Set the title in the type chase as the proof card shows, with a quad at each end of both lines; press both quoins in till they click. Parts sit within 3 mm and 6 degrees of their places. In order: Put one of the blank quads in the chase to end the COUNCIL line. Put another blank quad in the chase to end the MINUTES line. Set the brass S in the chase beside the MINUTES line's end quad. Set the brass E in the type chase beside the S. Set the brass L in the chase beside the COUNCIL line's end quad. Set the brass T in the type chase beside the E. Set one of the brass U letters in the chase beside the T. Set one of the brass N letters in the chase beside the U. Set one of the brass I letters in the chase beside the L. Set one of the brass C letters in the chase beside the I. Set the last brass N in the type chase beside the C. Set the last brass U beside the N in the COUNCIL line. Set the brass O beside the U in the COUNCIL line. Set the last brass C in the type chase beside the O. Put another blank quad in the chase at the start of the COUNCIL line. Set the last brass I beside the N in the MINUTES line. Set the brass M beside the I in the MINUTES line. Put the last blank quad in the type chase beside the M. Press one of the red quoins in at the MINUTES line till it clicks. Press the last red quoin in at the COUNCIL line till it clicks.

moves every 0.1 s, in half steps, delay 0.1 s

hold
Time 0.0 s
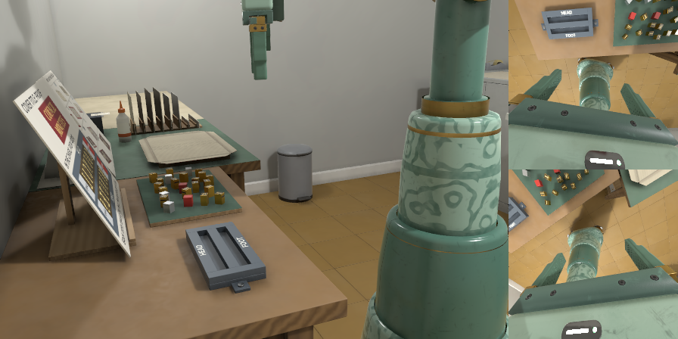C518 R509511521500600501497499600110e580465531 L505519448500600500496500600110e574462427

Le497500490
Le491500476
Le488498469
hold
hold
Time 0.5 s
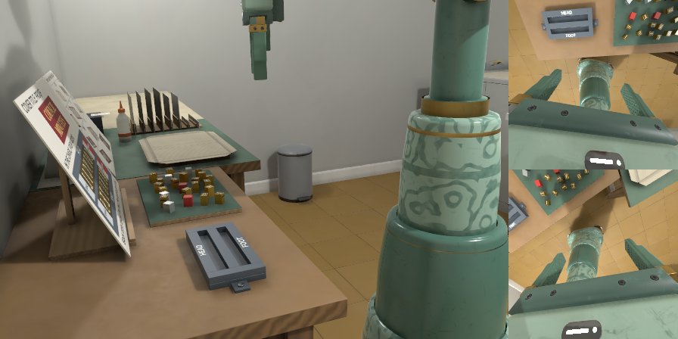C518 R509511521500600501497499600110e580465531 L505519448500600500496500600110e572462422

hold
hold
Re499502512
Re495502528
Re494500534
hold
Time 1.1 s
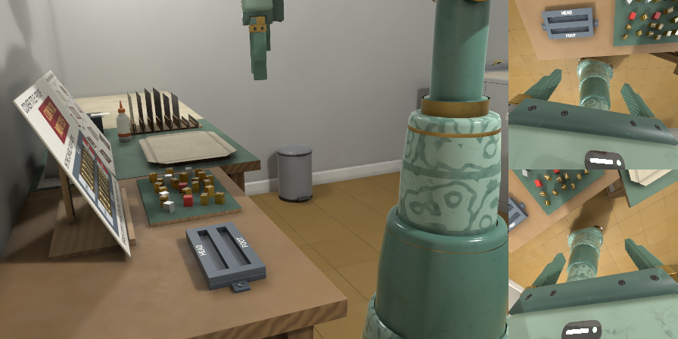C518 R509511521500600501497499600110e579465536 L505519448500600500496500600110e572462422

hold
hold
R502498498
B502495499
B506485497
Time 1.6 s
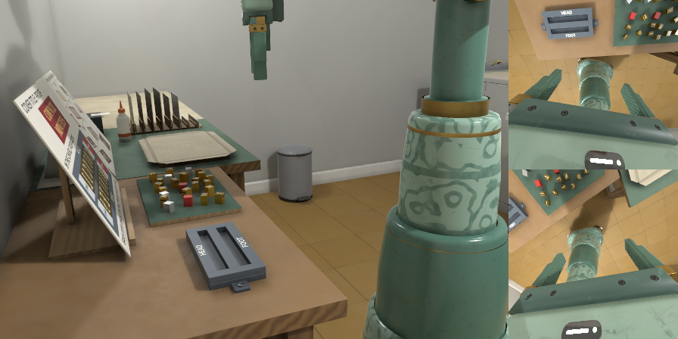C518 R509511521500600501497499600110e578465537 L505519448500600500496500600110e572462423

B511473495
B515462493
B519452491
B521446490
B523443490
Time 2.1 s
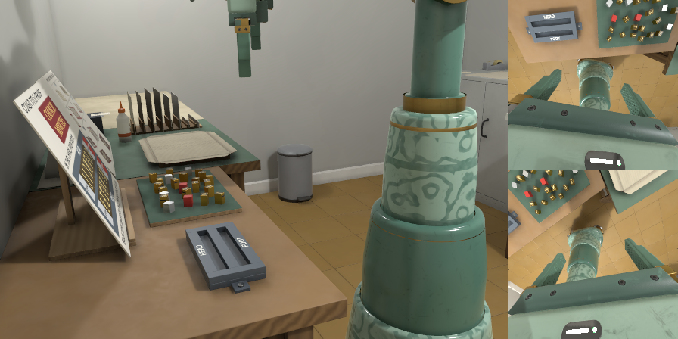C518 R502511542500600501499499600110e571465559 L496519470500600500498500600110e561462446

L502498500 B522443490
B521446490
B519452491
B516460492
B512470494
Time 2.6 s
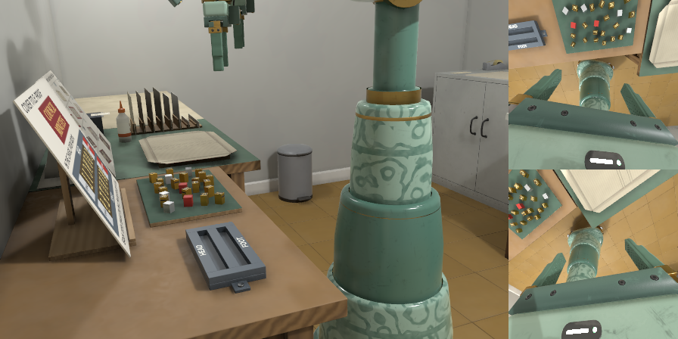C518 R492511575500600501503499600110e562465588 L484519503500600500502500600110e548462475

B507481497
hold
hold
hold
hold
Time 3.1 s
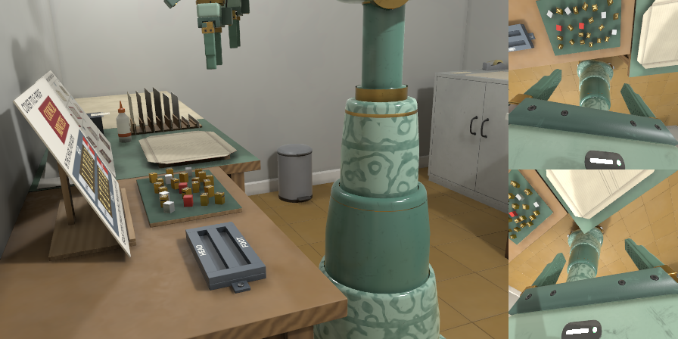C518 R491511582500600501504499600110e561465593 L482519510500600500503500600110e547462480

hold
hold
hold
hold
R506498506
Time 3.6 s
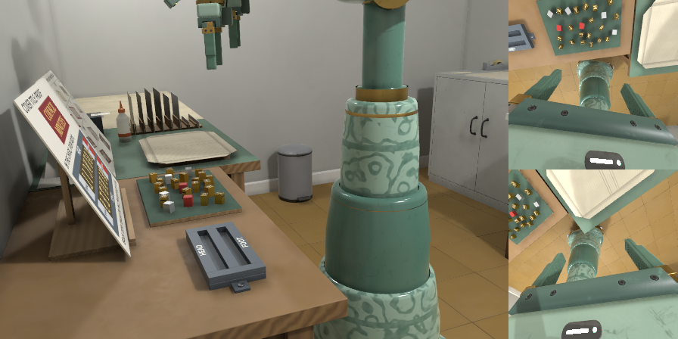C518 R491511582500600501504499600110e561465593 L481519510500600500503500600110e546462480

R513500523
R529502559
R545500592
R558500611
R565500623
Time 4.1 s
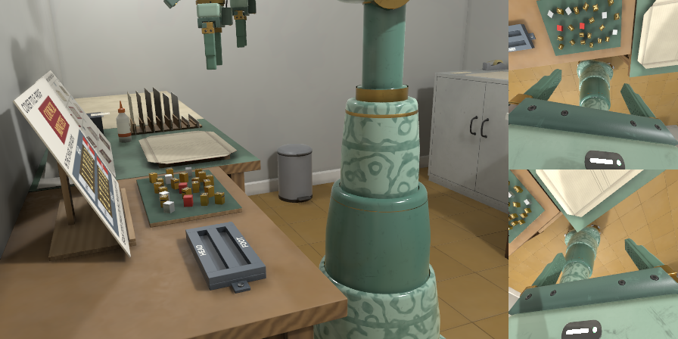C518 R498511597500600501504499600110e571466602 L481519510500600500503500600110e546462480

R567500629
R567502629500500500500
R567502629
R563500623
R553500603
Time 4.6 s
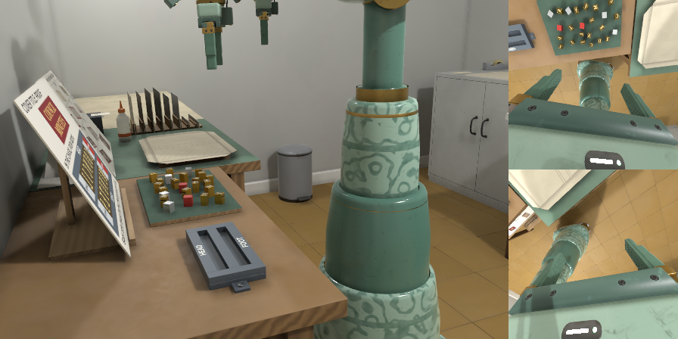C518 R516511632500600500504500600110e588461622 L481519510500600500503500600110e546462479

R540500576
R522500543
R509500518
hold
hold
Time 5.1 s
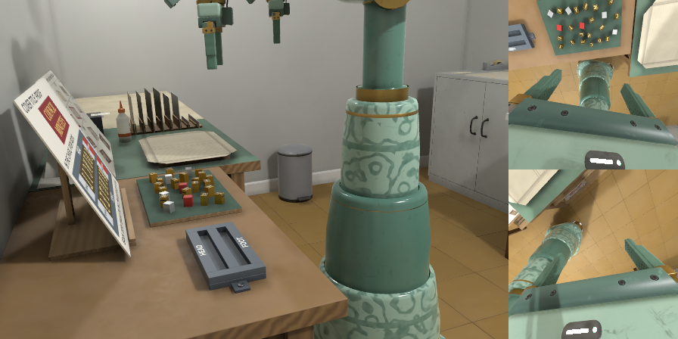C518 R523511647500600500504500600110e593458627 L481519510500600500503500600110e547462479

hold
L498500500
L486504501502498500500e479492485
L464512496504492500500e450482465
L445520477502482500500e427468448
L433522447500472500500e419454436
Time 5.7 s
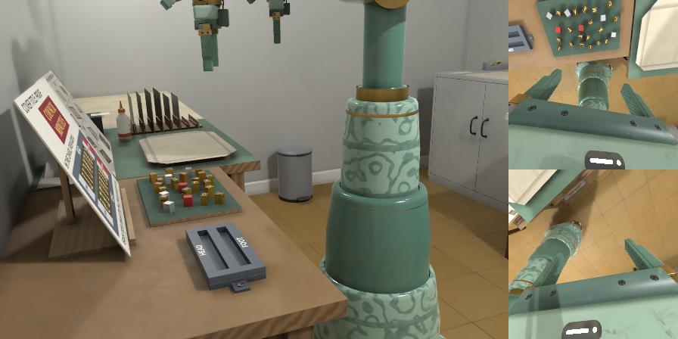C518 R523511647500600501504499600110e593458627 L476521509500600501499499600110e537458473

R500498500 L430516420500464500500e424446434
L441508415500466500500e443454445
L463500440498476500500e466470466
L487498475e487488485
L498498496e498498496
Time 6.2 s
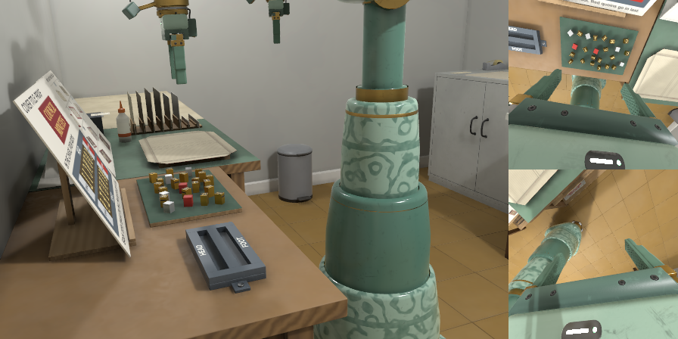C518 R523511647500600501504499600110e593458627 L462524492500600500473500596110e524448462

Le502500500
hold
hold
R500500498
R500502500 L500498500
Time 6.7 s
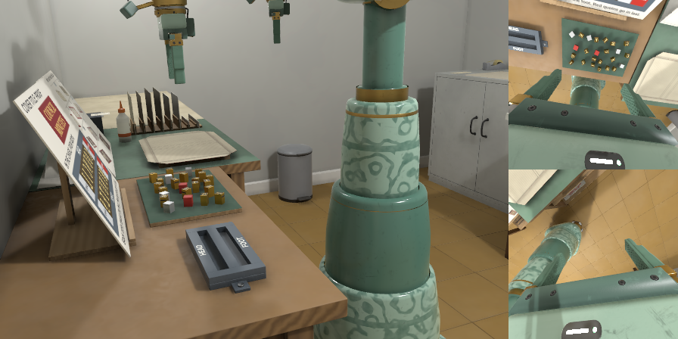C518 R523511647500600501504499600110e593458627 L462524492500600500473500596110e524448462

R502506500e502502508 Le502506496
R502508500e505504512
R500510500e503506512
R500512500e503506510 Le502514492
R500514500e503510510 Le502516492
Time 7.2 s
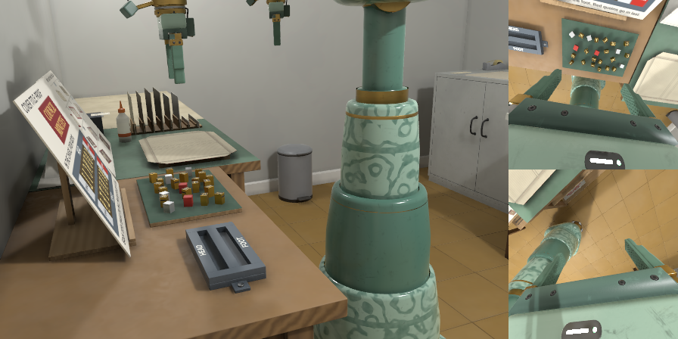C518 R523513647500600501504499600110e593459630 L462523492500600500473500596110e524451460

R500516500e503512510 Le502518492
R500520498e502514508 L502498500e502520492
R502522498e502516508 Le502520492
R502524500e503518510 Le502522492
R500526500e503520510 Le499524490
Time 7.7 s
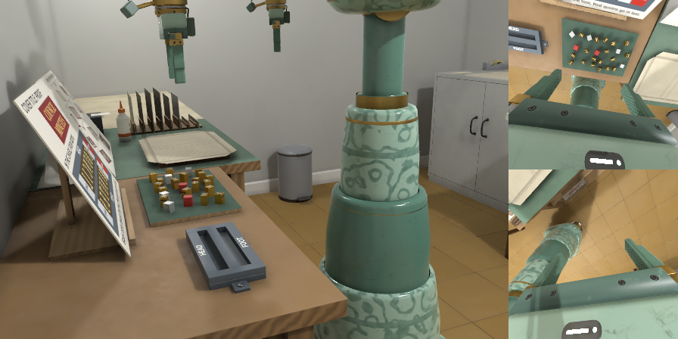C518 R523518647500600501504499600110e594464632 L462523492500600500473500596110e525456458

R500528500e503524510 Le499526490
R500528500e502526508 Le500528492
R502530500e502526508 Le498530492
R502532500e503528510 L500498500e498530492
R500534500e501528510 Le498532492
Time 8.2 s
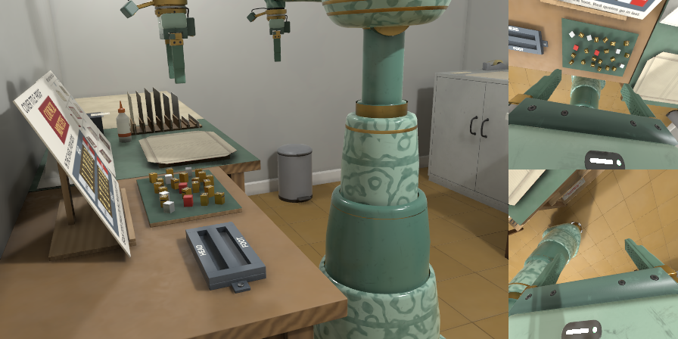C518 R523527647500600501503499600110e594471635 L462523492500600500473500596110e524464456

R500536500e501530510 Le495532490
R500538500e501532510 L500500500500500500500e495532490
R500540500e501534510 Le494534492
R500540500e500534508 Le494534492
R502542500e500534508 Le492532492
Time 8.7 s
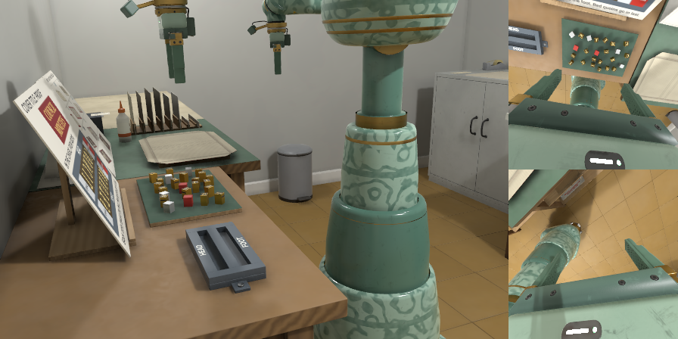C518 R523538647500600501503499600110e594480637 L462523492500600500473500596110e523473454

R502542500e500534508 Le492530492
R502542500e500534508 Le490530493
R500544500e500534508 Le490530493
R500546500e498534508 Le488528493
R500546500e498534508 Le487526491
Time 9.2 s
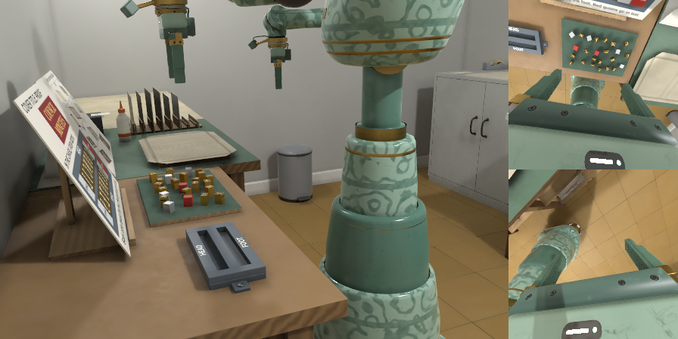C518 R523550647500600501504499600110e595489639 L462523492500600500473500596110e520481451

R500542500e500534508 Le485526489
R502542500e500534508 Le485524489
R502540498e500534508 L502500500500500500500e485522489
R500540500e498534508 Le483518487
R500538500e498534508 Le481516487
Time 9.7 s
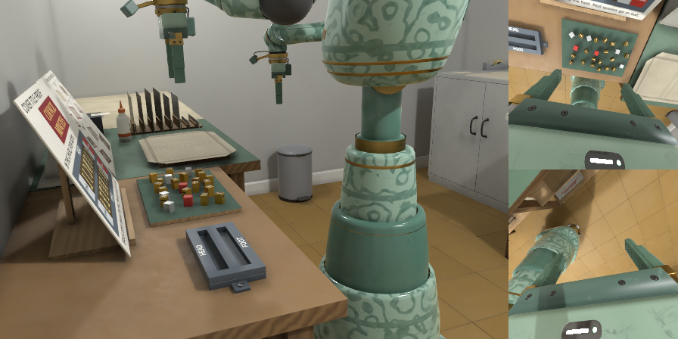C518 R523562647500600501503499600110e595499642 L462523492500600500473500596110e516488448

R500540500e498534508 Le481514487
R500538500498502500500e498532508 L500498498e481512485
R502536500e500532508 Le481510485
R502538500500500500500e500532508 Le481510485
R500540500e498532508 Le481508485
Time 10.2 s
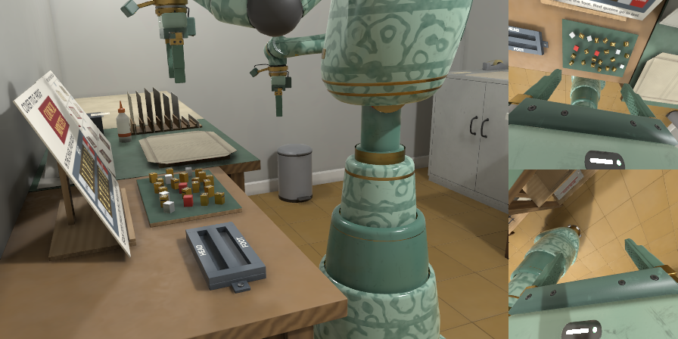C518 R523572647500600500504500600110e594508644 L462523492500600500473500596110e511491444

R500540500e498532508 L500500500e481508487
R500540500e498530508 Le481506487
R502538500e499530510 Le481506487
R502536500e499530510 Le481506487
R500538500e498532508 Le481506487
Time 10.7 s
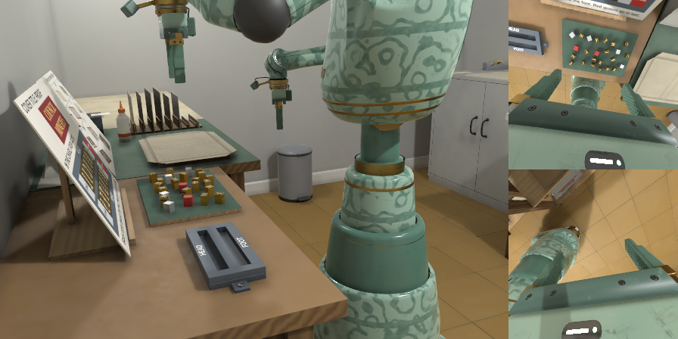C518 R523583647500600500504500600110e594516646 L462523492500600500472500596110e506493440

R500540500e498532508 Le481504489
R502538500e499530510 Le483504489
R500536500e499528510 L502500500e483504489
R500536500e497528512 Le483506491
R502534500e499526512 Le483506491
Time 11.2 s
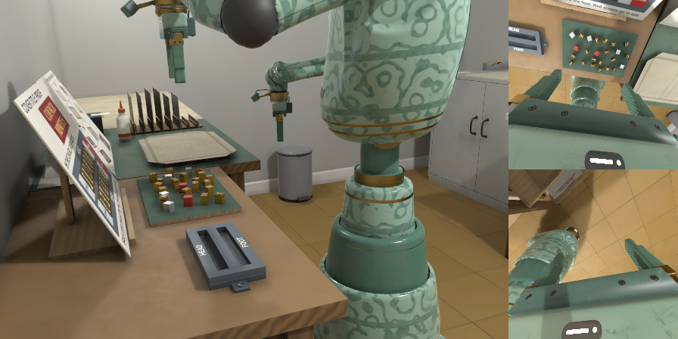C518 R523594647500600500504500600110e593524649 L462523492500600500473500596110e501494437

R500532500e499524510 Le486504493
R500528500e496520508 Le488502495
R502528500e496518508 Le490504495
R502526500e496516508 Le492504496
R500524500e496514508 L500502500e492504496
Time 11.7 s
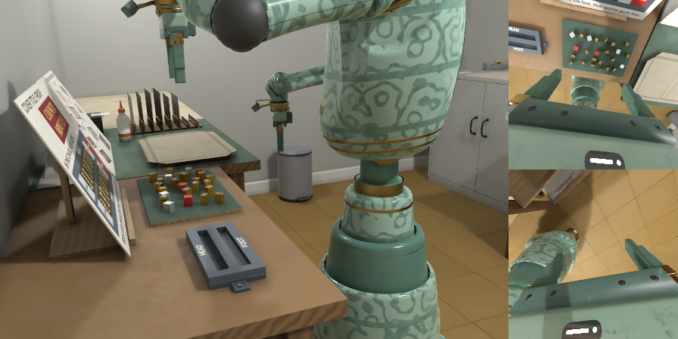C518 R523603647500600500504500600110e593530651 L462523492500600500472500596110e498495436

R500522500e496512508 Le494502496
R500520500e496512508 Le494504496
R500518500e496510506
R502516500e496506506 Le496502498
R502512500e496502508 Le496502498
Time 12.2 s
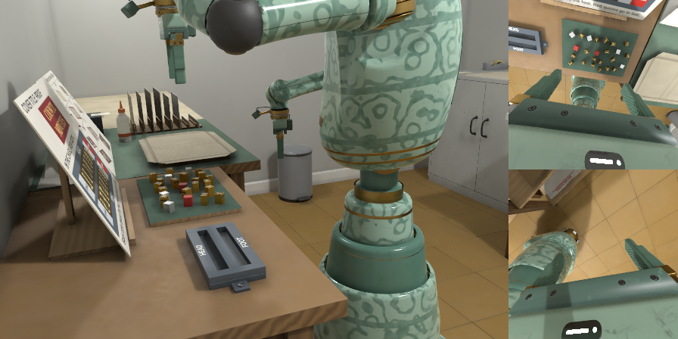C518 R523608647500600500504500600110e592532653 L462523492500600500472500596110e496496435

R500510500e496502508 L502502500
R500508500e494500508
R500506500e496496508
Re496496506
hold
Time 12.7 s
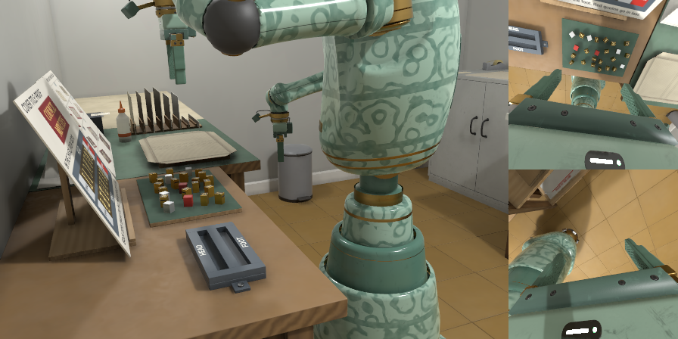C518 R523610647500600500504500600110e591532656 L462523492500600500472500596110e495496435

L500500498
hold
hold
L498510500
L496526498
L490550497e506524496
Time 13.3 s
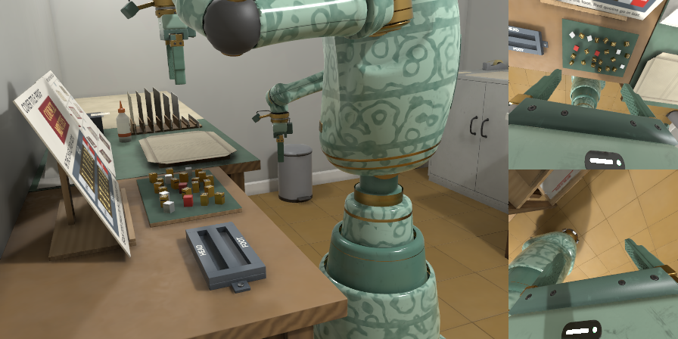C518 R523610647500600500504500600110e591532656 L462525492500600500472500596110e496498435

L484572495e510528491
L480584493e510542497
L478586491
L480578493
L484568495
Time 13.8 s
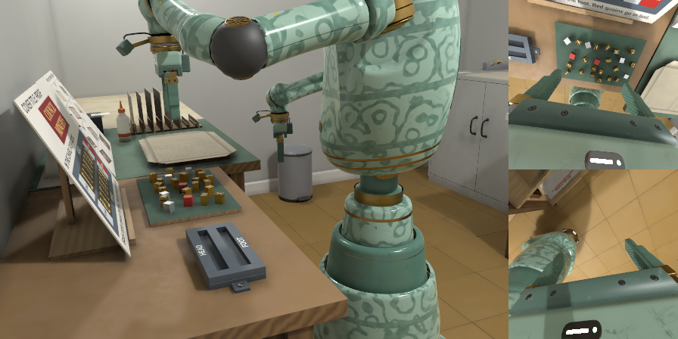C518 R523610647500600500504500600110e591532656 L457546490500600500472500596110e498510435

L492542498
L498518500
hold
hold
hold
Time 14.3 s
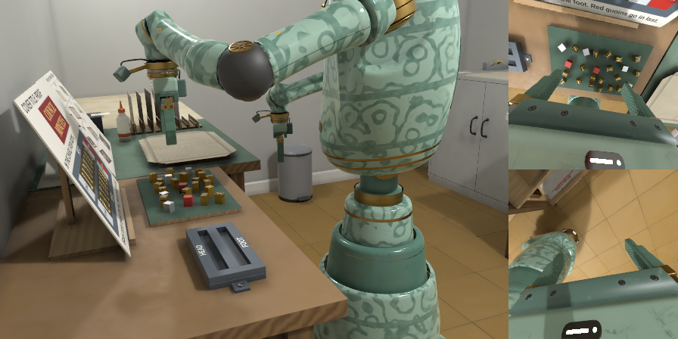C518 R523611647500600500504500600110e591532656 L455554490500600500472500596110e500515435

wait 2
L500508496500510500500
L498520494500524500460
L493540488500550500460e515546509
L489560483500574500460e525564515
L487570477498588500460e529568517
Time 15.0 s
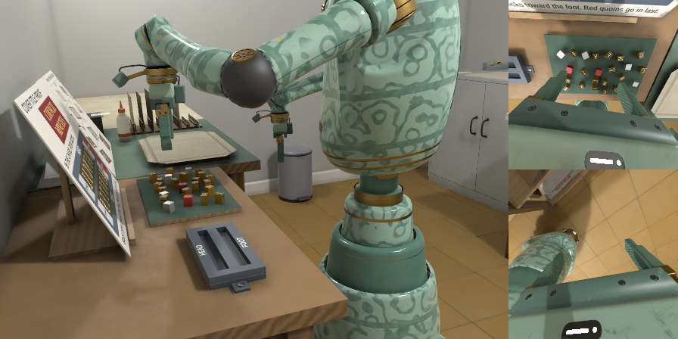C518 R523611647500600500504500600110e591532656 L454560488500600500500500600070e503523437

L487570475498594502460e531564518
L489566479500586502487e529554519
L491556482500572500500e523540517
L495536490500544500500
L498516496500518502500
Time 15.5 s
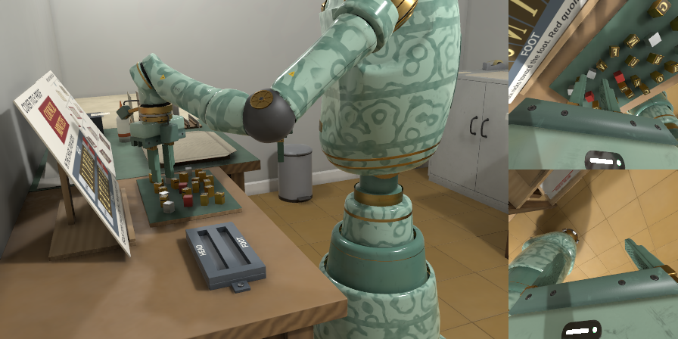C518 R523611647500600500504500600110e591532656 L451577482501600501568499573026e509536442

hold
hold
L500498500498500500500
L500500500
L502500502500500500500
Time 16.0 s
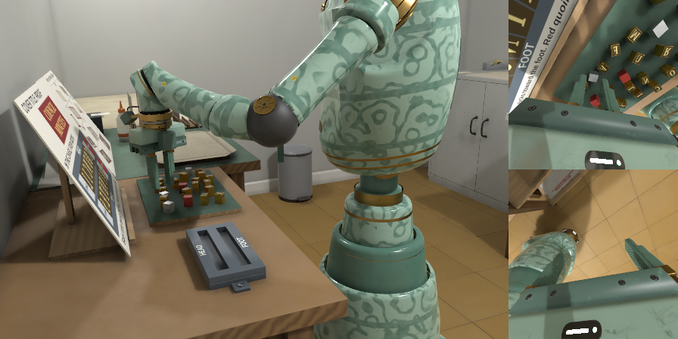C518 R523611647500600500504500600110e591532656 L451578482500600500572500570026e509536442

hold
hold
hold
L500508500
L502516500500498498500
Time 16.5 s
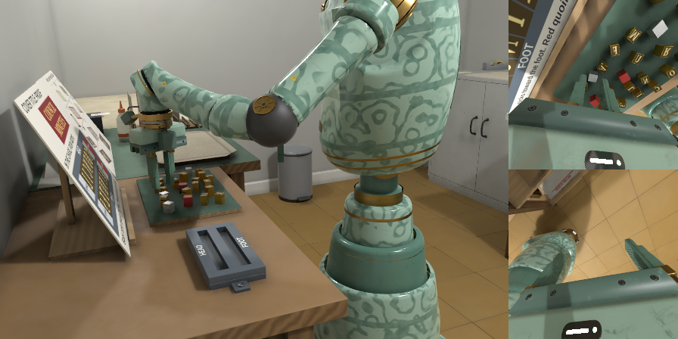C518 R523611647500600500504500600110e591532656 L451579482500600500572500570026e509537442

L502522500
L500522500
L500514500
L500506500500500500474
hold
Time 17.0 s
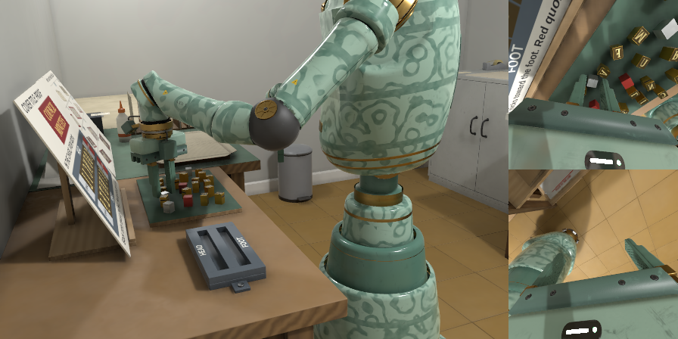C518 R523611647500600500504500600110e591532656 L451584482501600500571499570021e510538443

hold
hold
L500498498
L502484498
L502466500
L502462496
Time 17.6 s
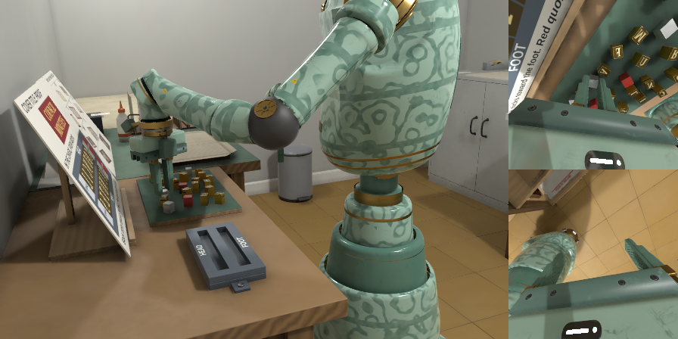C518 R523611647500600500504500600110e591532656 L451580482501600500571500571016e509537442

L505466488500502502500
L520474459500508504500
L536480424498514504500e542496432
L550486391498518504500e568494414
L557490373496520506500e587486403
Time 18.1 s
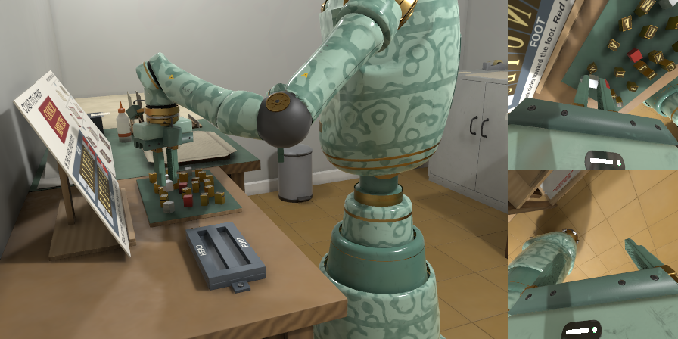C518 R523611647500600500504500600110e591532656 L458574467497600499577503564016e518534427

L563492365496520506500e601478405
L565496362496520506500e607468410
L563498363496520506500e612454418
L563500365494520506500e610440430
L556502379494518504500e595428443
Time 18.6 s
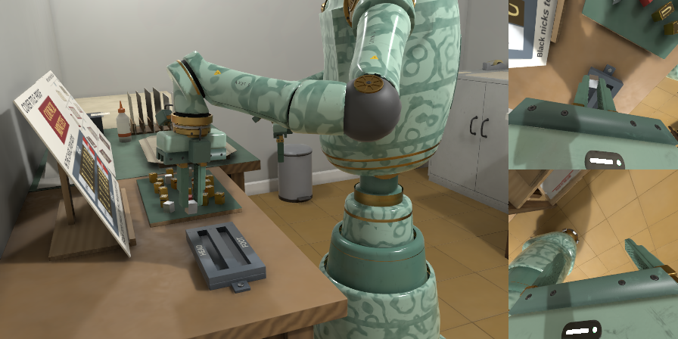C518 R523610647500600500504500600110e591532656 L476572430489599497587511547016e548524404

L549506395494516504500e578434460
L541510408494516504500e573468480
L538514416494516504500e566510501
L534518426496512504500
L524512455496506502500
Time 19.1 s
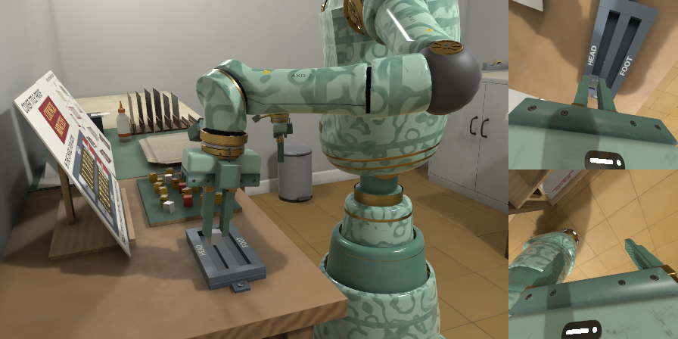C518 R523611647500600500504500600110e591532656 L486575406484599496593517533016e567519401

L511506481
hold
hold
hold
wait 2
L498512498
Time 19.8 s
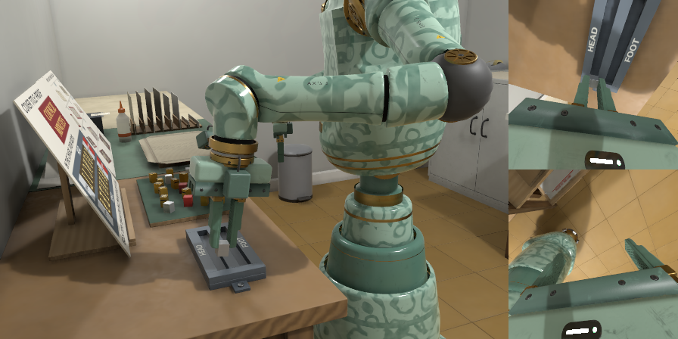C518 R523611647500600500504500600110e591532656 L488576403484599494593517533016e569520401

L496524494498502500500
L496522496
L500516500
L504510502
L506506502502500498500
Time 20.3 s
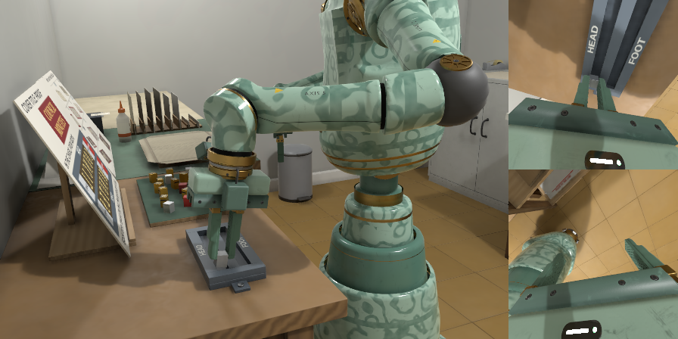C518 R523611647500600500504500600110e591532656 L487581403484598493593517532016e569522402

L502508502505500488500
L500512498507500476500
L500512496507500476500
L500508494505500484500
hold
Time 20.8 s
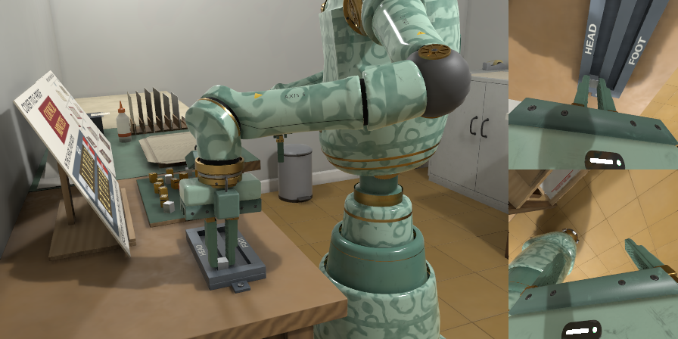C518 R523611647500600500504500600110e591532656 L487583403498600499595502532016e559517400

hold
hold
L502504498500500500510
hold
hold
